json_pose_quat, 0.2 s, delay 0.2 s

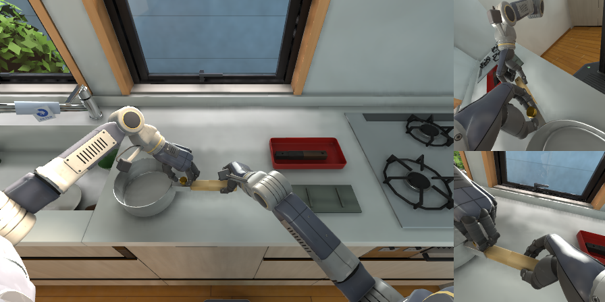R 478 12 62, 2 48 -88, 100 -3 1, 23, tips 16 28 124, 24 66 125, 7 66 125, -10 43 56, -22 42 51. L 480 138 89, 0 0 -100, 15 99 0, 25, tips 16 -27 124, 24 -66 125, 6 -68 125, -10 -41 58, -22 -41 52. Base. Camera 111 1 671, 64 0 -77, 0 -100 0
{"right": {"position": [0.478, 0.012, 0.062], "rotation": [0.171, -0.695, -0.674, -0.182], "gripper": 0.023, "thumb": [0.016, 0.028, 0.124], "index": [0.024, 0.066, 0.125], "middle": [0.007, 0.066, 0.125], "ring": [-0.010, 0.043, 0.056], "little": [-0.022, 0.042, 0.051]}, "left": {"position": [0.480, 0.138, 0.089], "rotation": [0.002, -0.076, -0.997, -0.001], "gripper": 0.025, "thumb": [0.016, -0.027, 0.124], "index": [0.024, -0.066, 0.125], "middle": [0.006, -0.068, 0.125], "ring": [-0.010, -0.041, 0.058], "little": [-0.022, -0.041, 0.052]}, "base": [0.000, 0.000, 0.000]}

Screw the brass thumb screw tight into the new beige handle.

{"right": {"gripper": 0.008, "thumb": [0.017, 0.049, 0.117], "index": [0.023, 0.057, 0.122], "middle": [0.006, 0.056, 0.121], "little": [-0.021, 0.042, 0.051]}, "left": {"position": [0.477, 0.138, 0.089], "rotation": [0.003, 0.329, -0.944, -0.001], "gripper": 0.028, "thumb": [0.016, -0.025, 0.125], "index": [0.024, -0.068, 0.126], "ring": [-0.010, -0.041, 0.063], "little": [-0.021, -0.039, 0.055]}}
